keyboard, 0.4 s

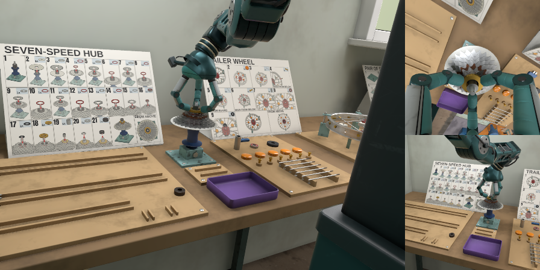R 7 233 901, 1 100 1, 88 -1 47, 34, tips 0 -26 136, 21 12 136, -22 13 136. Base. Camera 367, 4 32 95, 99 -11 0

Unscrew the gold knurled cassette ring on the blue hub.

> q8 z4 thumb 0 -9 3 index 9 5 4 middle -10 6 4
